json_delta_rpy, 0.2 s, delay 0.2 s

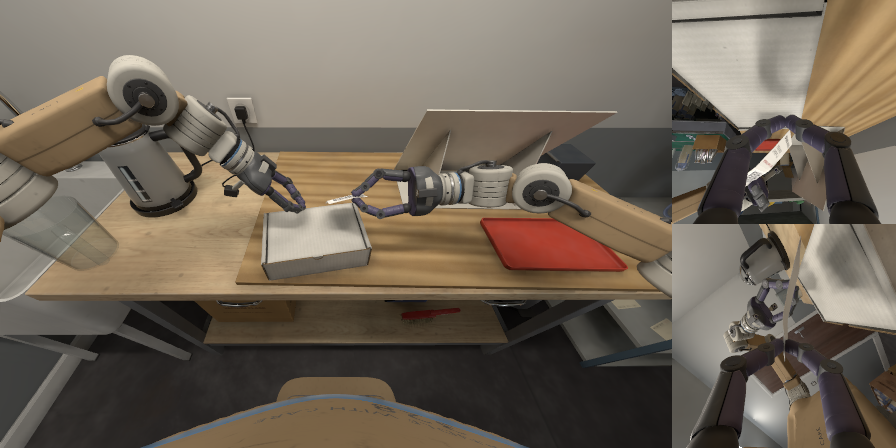R 430 -42 193, 2 99 -13, -58 -10 -81, 0, tips 0 -7 146, 0 6 146. L 473 85 131, 10 -59 -80, 99 17 0, 0, tips 0 9 145, 0 -5 146. Base. Head 0 48. Camera 100 4 483, 66 0 -75, 0 -100 0

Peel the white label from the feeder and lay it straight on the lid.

{"right": {"position": {"x": 0.1, "y": 0.3, "z": 0.0}, "rotation": {"roll": -0.2, "pitch": 0.0, "yaw": 0.0}}, "left": {"position": {"x": 0.1, "y": 0.3, "z": -0.1}, "rotation": {"roll": -0.2, "pitch": 0.0, "yaw": 0.0}}, "base": {"forward": 0.0, "left": 18.4, "turn_left": 0.0}}
